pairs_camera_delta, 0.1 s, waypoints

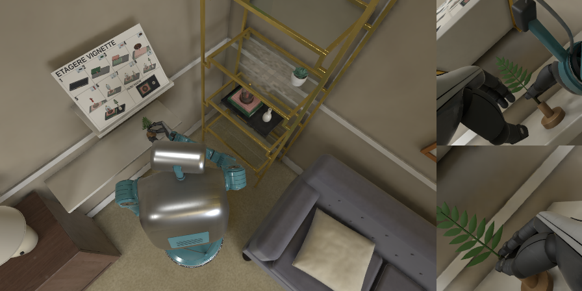R -412 -102 1468, -99 10 -8, -13 -87 48, 5, tips 15 36 125, 21 55 127, 4 56 126. L -369 -14 1420, -51 -24 83, 38 80 46, 42, tips 15 -18 125, 21 -75 126, 4 -76 125. Base. Camera 2169, 5 -44 -89

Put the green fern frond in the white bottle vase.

R: position x=+0 y=+0 z=+0 rotation rx=+0.2 ry=-0.3 rz=+0.2 grip=-5 thumb thumb_x=+1 thumb_y=+7 thumb_z=-2 index index_x=-1 index_y=-5 index_z=-2 middle middle_x=+0 middle_y=-1 middle_z=-1 | L: position x=+0 y=+0 z=+0 grip=+1 thumb thumb_x=+0 thumb_y=+0 thumb_z=+0 index index_x=+0 index_y=+0 index_z=+0 middle middle_x=+0 middle_y=+0 middle_z=+0 | base forward=+0 left=+0 turn_left=+0.0
